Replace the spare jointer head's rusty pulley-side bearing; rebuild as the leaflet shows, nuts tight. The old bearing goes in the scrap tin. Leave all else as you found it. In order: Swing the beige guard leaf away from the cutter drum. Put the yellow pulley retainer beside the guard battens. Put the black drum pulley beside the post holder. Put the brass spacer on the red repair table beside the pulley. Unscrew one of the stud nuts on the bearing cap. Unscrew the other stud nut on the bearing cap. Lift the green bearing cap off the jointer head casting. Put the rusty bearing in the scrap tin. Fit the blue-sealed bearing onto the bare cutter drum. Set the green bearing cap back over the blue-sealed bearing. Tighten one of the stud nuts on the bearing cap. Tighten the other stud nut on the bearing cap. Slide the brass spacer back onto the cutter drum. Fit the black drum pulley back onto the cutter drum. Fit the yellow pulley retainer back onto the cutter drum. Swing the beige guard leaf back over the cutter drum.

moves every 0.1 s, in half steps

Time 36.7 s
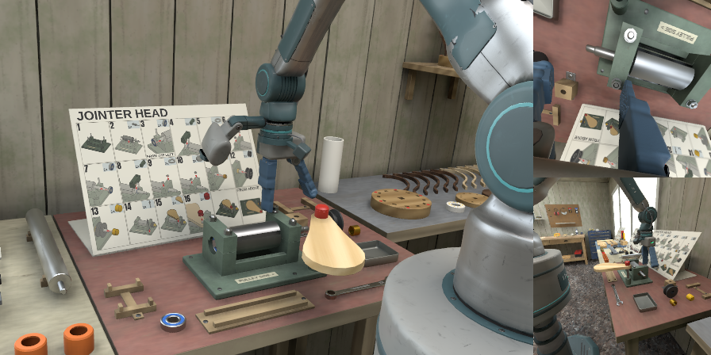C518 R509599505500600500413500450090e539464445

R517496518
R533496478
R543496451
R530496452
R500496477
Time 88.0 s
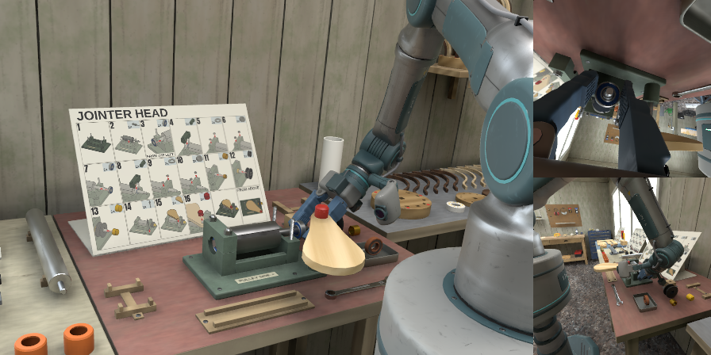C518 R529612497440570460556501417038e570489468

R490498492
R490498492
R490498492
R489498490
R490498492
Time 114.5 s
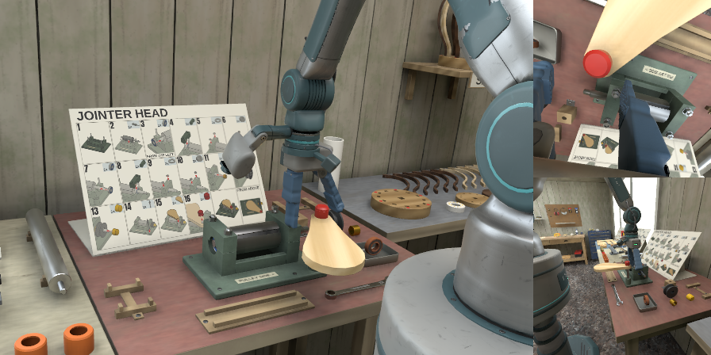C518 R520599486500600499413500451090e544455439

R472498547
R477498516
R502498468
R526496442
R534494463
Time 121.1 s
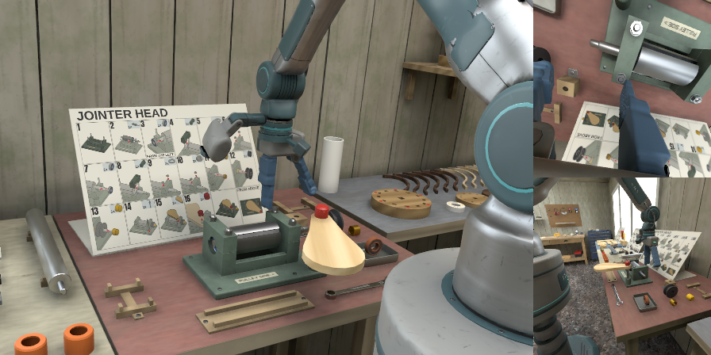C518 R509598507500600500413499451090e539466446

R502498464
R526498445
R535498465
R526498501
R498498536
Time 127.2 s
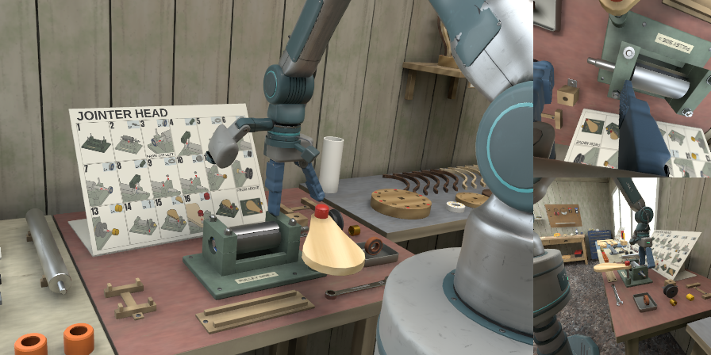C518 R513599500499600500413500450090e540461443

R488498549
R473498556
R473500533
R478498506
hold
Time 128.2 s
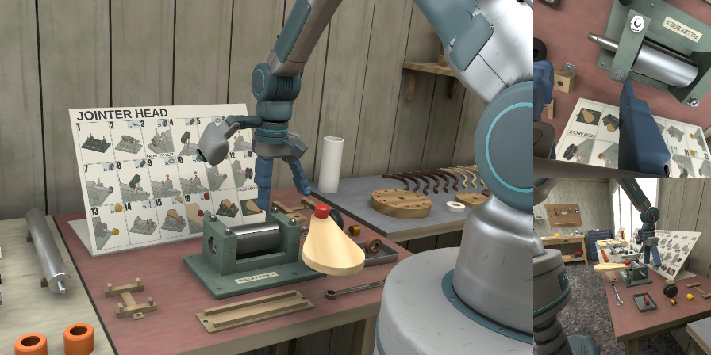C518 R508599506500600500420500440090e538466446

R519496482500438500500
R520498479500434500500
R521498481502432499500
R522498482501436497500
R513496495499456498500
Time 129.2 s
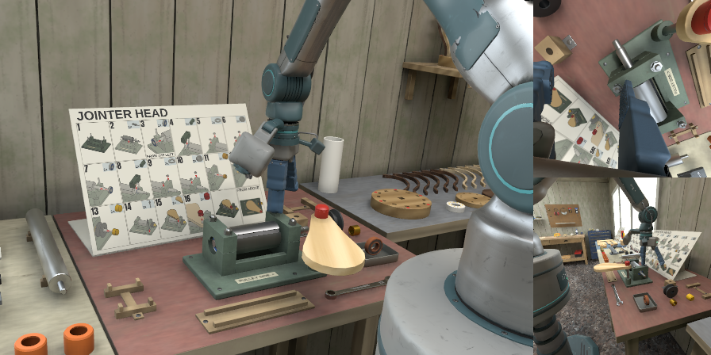C518 R513599502501600497466497406090e540464446

R490498538508530502500
R490498538508534502500
R491496536510530501500
R489496528510524501500
R483496515510516501500
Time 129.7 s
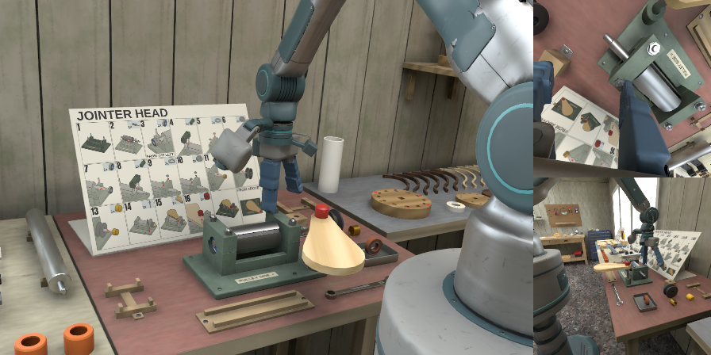C518 R509599503500600497444498417090e539466446

R481494500
R488496491
hold
hold
hold
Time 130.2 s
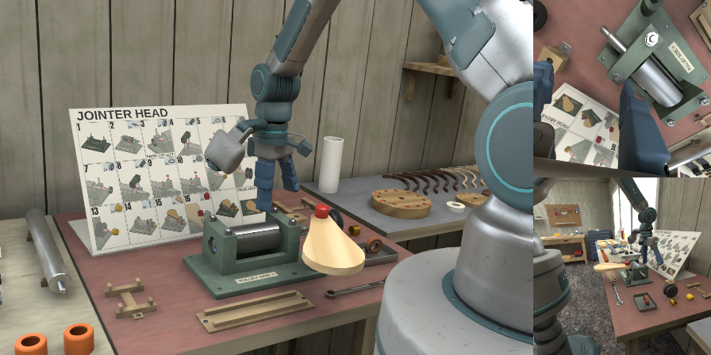C518 R507599503500600500443501418090e537464445

hold
R504472500500498500500
R515450505498490501500
R553462522496468500500
R592494541496446500460
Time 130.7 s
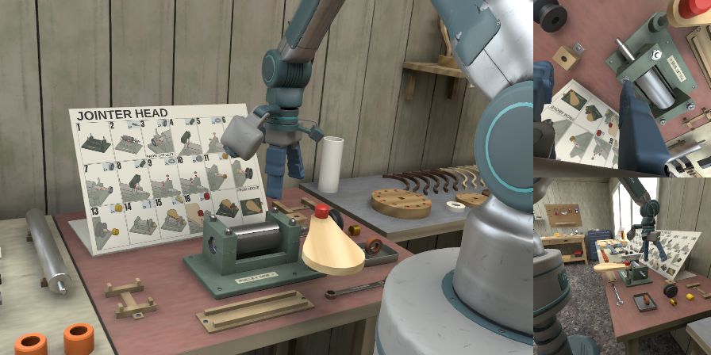C518 R515593506500600499458499409090e542461444

R615512552493432500460
R621514554493428500460
R620514552495428499469
R620514552495428499500
R617518551495430499500
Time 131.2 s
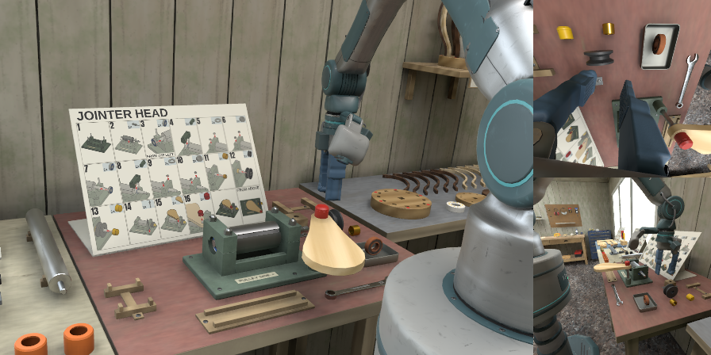C518 R547597521502600492524492403040e557468455

R606526549496436498500
R570548531498456497500
R530568512500480496500
R507566503501494497500
R499548498
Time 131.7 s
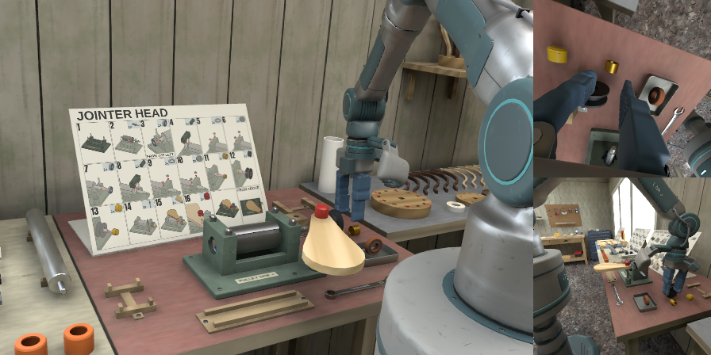C518 R560612527505599490549489414040e564481464

R499524498
hold
hold
hold
hold
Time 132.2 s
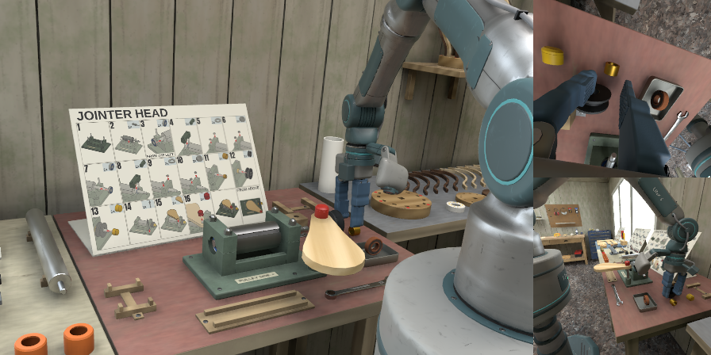C518 R560614527505599491549489413040e564483465

hold
hold
hold
R501468497500502500500
R501444497500508500500
R500448500500534500500
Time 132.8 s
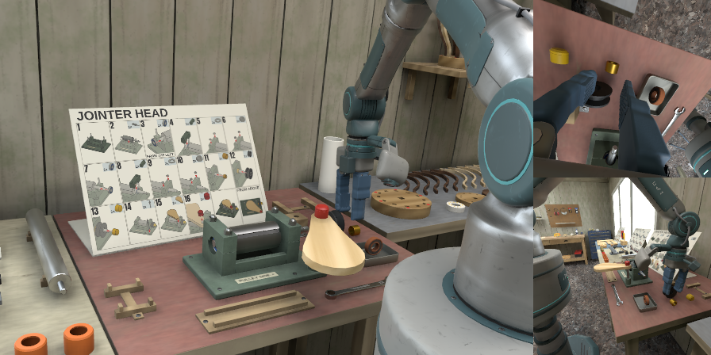C518 R560608528505599491547490412040e565479463

R500474504500564500500
R501494509500582500500
R502504511501588502500
R503508510501590502500
R503506510501590502500
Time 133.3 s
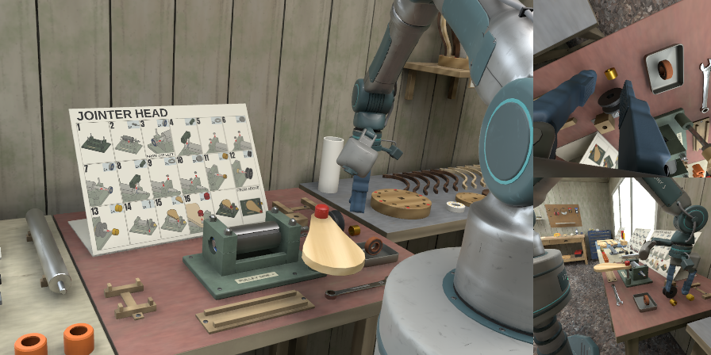C518 R560607530498600490475490404040e568480464

R502506511499590503500
R502506511499590503500
R503508510500590500500
R503508510500590500500
R502506511501592502500
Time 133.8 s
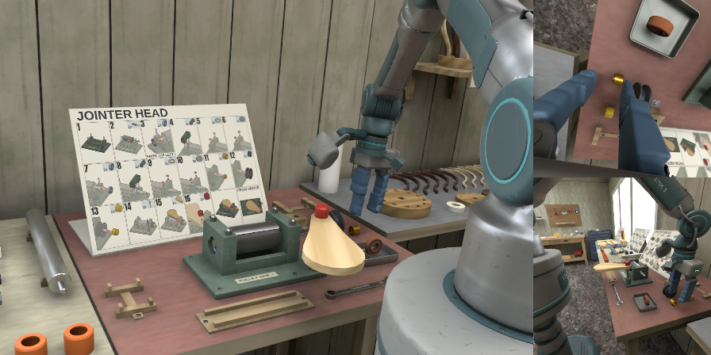C518 R561609534491599495411490456040e571482465

R503506512501592502500
R503506512502590499500
R504508511502590499500
R504506511501590502500
R504506511501590502500
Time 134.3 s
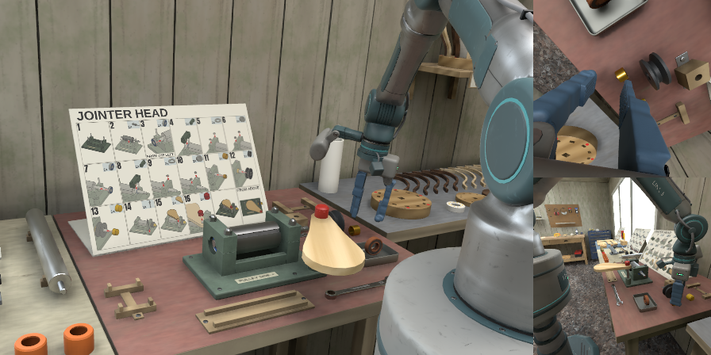C518 R562612538490599504409489540040e571482465

R503506510500588500500
R503506510502580499500
R504504507502560499500
R502500503502538499500
R500498500502518499500
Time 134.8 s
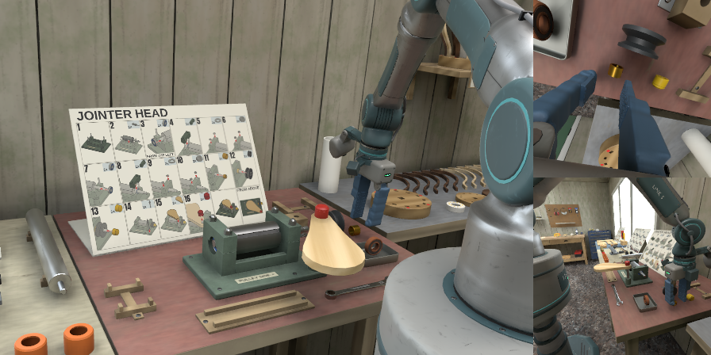C518 R564614540495599509451489586040e570483465

hold
hold
hold
hold
R498512497500498500500
R498528497498498501500
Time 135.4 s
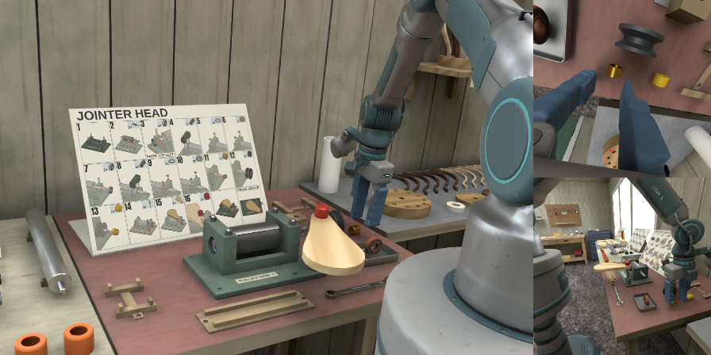C518 R563615540495599510452489587040e570484466

R498534497
R499528494
R499518494
R499510491
hold
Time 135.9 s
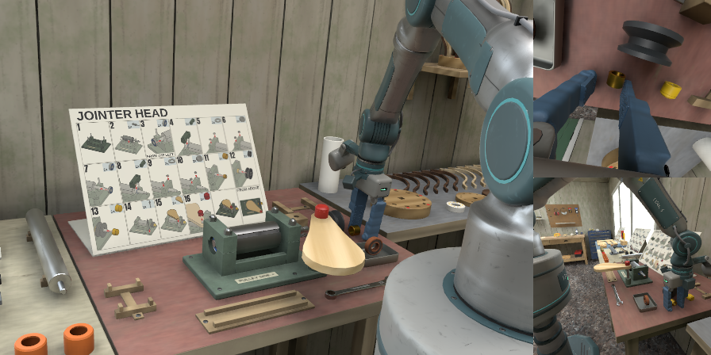C518 R563623540495599509452490587040e570489468

R500498496
hold
R499498498500500500470
hold
hold
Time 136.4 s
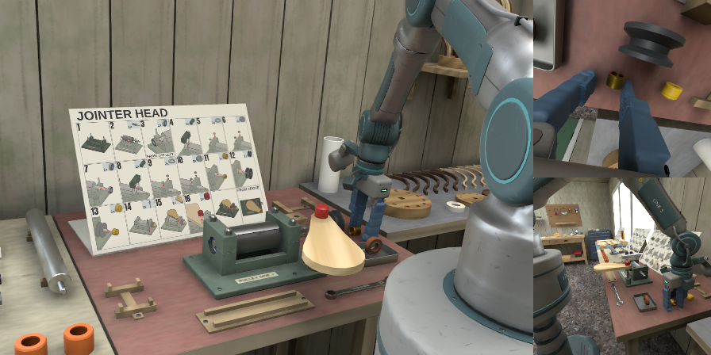C518 R563623539495599509452490587037e570489468

hold
hold
hold
hold
hold
R500468496
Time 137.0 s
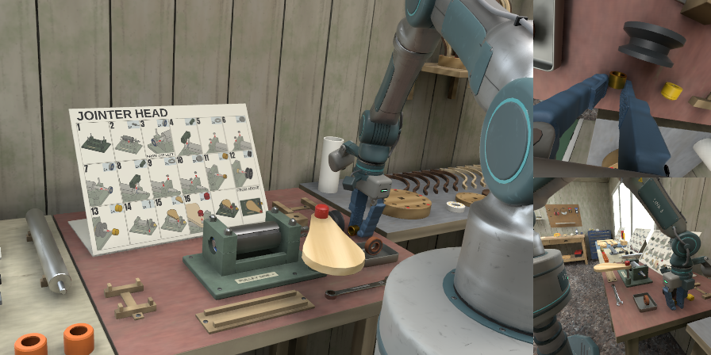C518 R563622539495599509452490587022e570489468

R500438496
R501414497
R496412493
R477432474
R453464449
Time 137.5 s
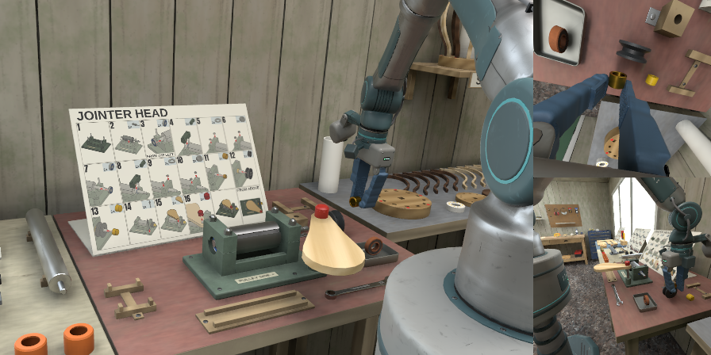C518 R560603536495599509452489587022e569475461

R433498426500498500500
R419520411
R417530408
R421528414
R439520434
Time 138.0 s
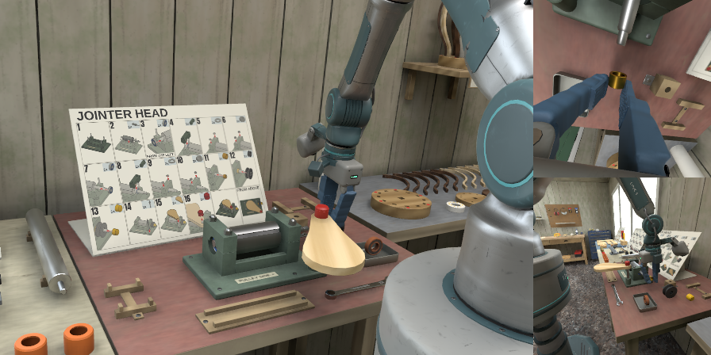C518 R539609514495599510451489586022e557467454

R457510456
R479502477
hold
R499498498
hold
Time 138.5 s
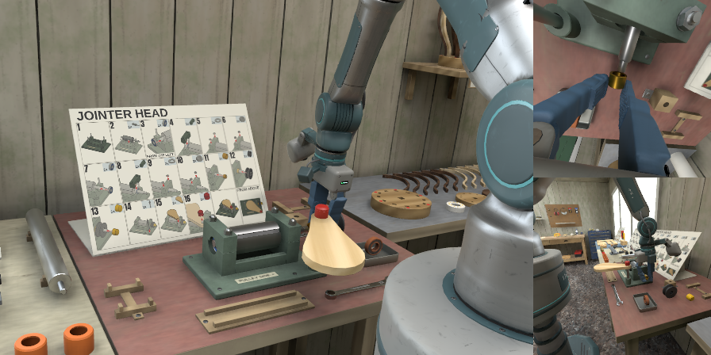C518 R535611510494599509451489586022e553467453

hold
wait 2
R495496496
R491498493
R490498494
R490498494
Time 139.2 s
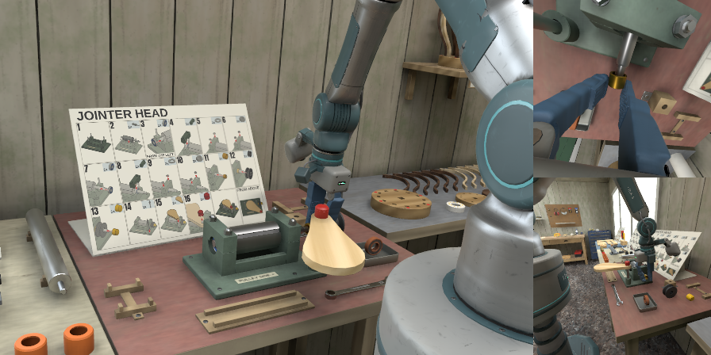C518 R534611509494599509451489586022e552467452

R490498494499500498500
R489498493
R489496493
R489496490
R489496490
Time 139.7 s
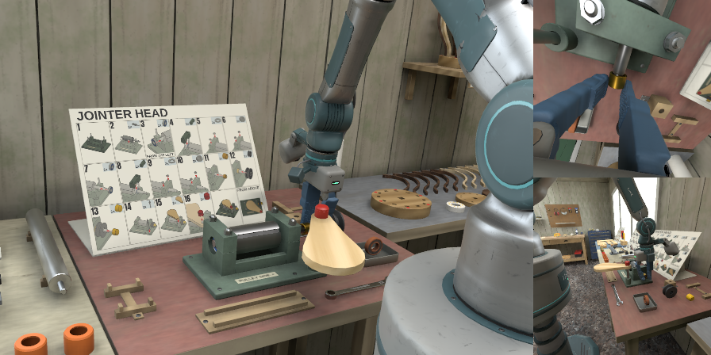C518 R531611508495600509451490587022e550467452

R490498492
R490498494
R489498493
R489496493
R489498493
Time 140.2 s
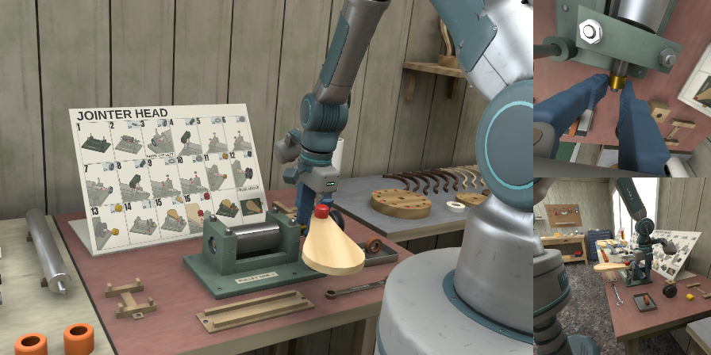C518 R528611506495600508451490586022e548466451

R489498493
R499498498
hold
hold
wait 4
R499496498
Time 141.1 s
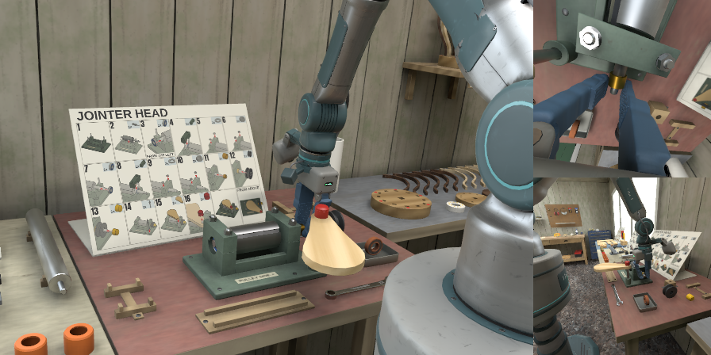C518 R528611506495600508451490587022e548466451

R493496497503498501500
R490496494
R501498497500500500500
R503498501
hold
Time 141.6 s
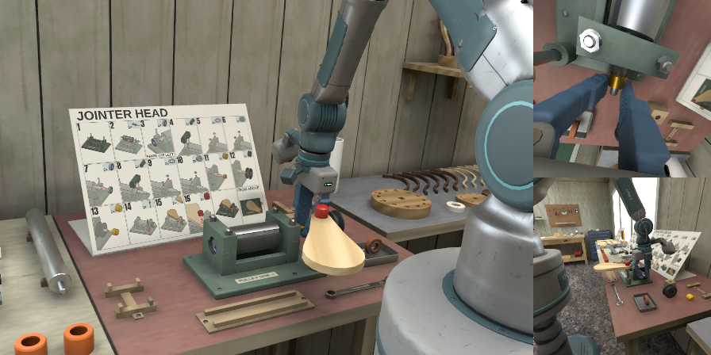C518 R527611506495599509451490586022e548466451

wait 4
R499496498
R494496494
R490496492
R489496490
R488494491
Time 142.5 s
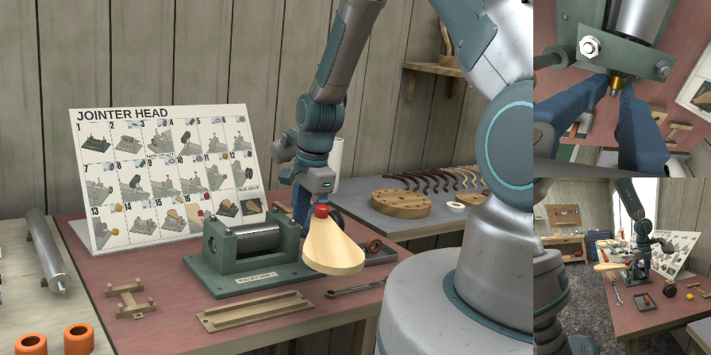C518 R526611505495599509451490586022e547466450

R488496491
R488496491
R489496490
R493496492
hold
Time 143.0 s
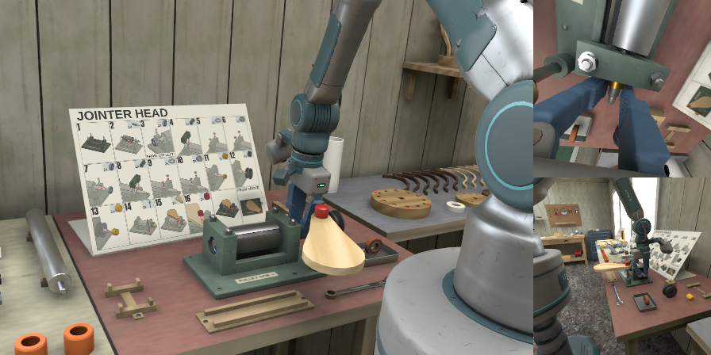C518 R524611504495599509451490586022e545466449

R497496495
hold
R501496497
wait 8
R501498497500500500513
hold
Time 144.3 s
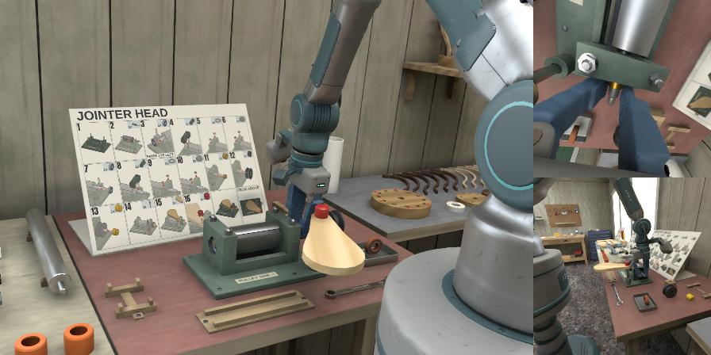C518 R523611504495599509451490587022e545466449

hold
hold
hold
hold
R502496499
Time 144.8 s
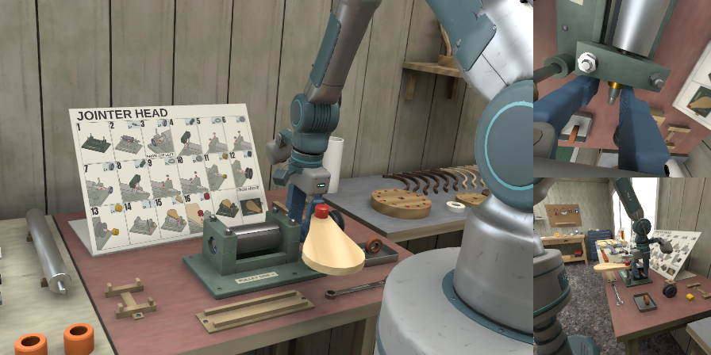C518 R523611504495599509451490586035e545466449

R505492504
R506482506
R503462505
R510452517
R529460548
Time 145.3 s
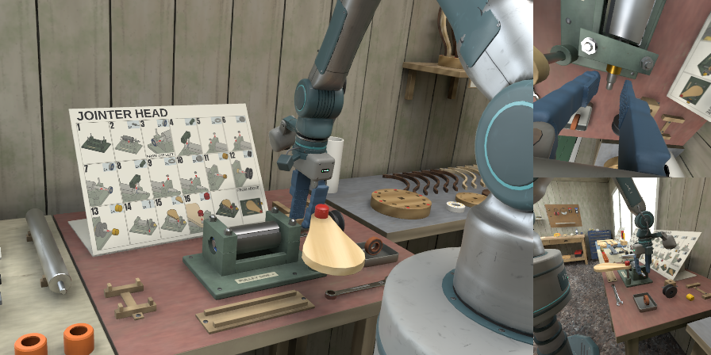C518 R526603508495599509451490586035e548462447

R543474577497500499500
R554482594496500498500
R557486599496500498540
R556486597498502497500
R550496587499502498500
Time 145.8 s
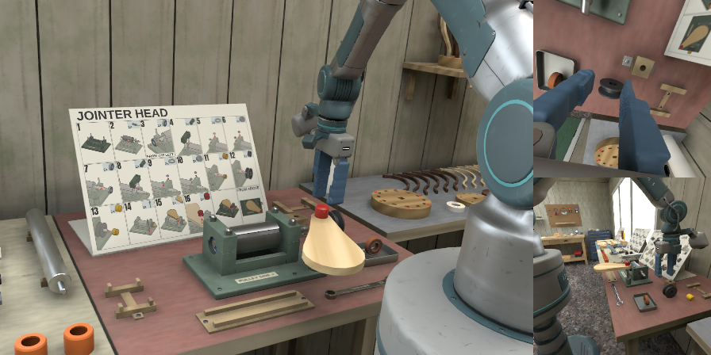C518 R540600534497600505451494587054e556472457

R535520563499500498500
R522538536
R508540514
R501528502
R498514497
